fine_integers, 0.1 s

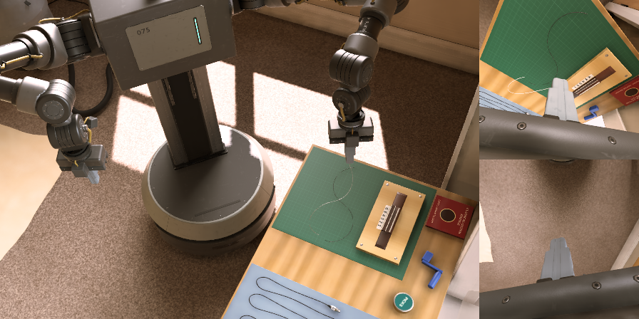R 420 -299 1035, 0 0 -100, 34 94 0, 0. L 550 354 946, 24 -7 -97, 29 96 0, 0. Camera 1334 -68 2315, -54 9 -84, 31 95 -10
41960,-29940,103501,-5461,-30912,29,0,54988,35353,94643,4290,28628,-497,0

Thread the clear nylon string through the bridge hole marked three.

41984,-29966,103489,-5459,-30910,33,23,54816,36977,93723,3898,28604,-509,0
